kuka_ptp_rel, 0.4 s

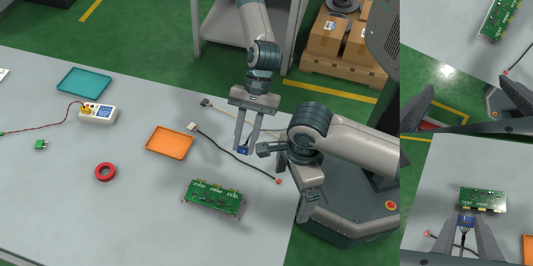R joints 102 2 -101 88 -97 52 -143, 651 217 165, 31 44 -84, 81 -58 -1, 31. L joints 109 59 -97 97 -79 98 -142, 596 411 223, 0 0 -100, 0 -100 0, 128. Torso joints 692. Camera 873 809 1056, -10 -60 -79, -97 23 -5

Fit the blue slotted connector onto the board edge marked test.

R: PTP_REL {A1 -5.35, A2 -2.54, A3 -3.65, A4 -4.74, A5 -4.06, A6 -4.55, A7 -0.25}
R: GRIP(0.0)
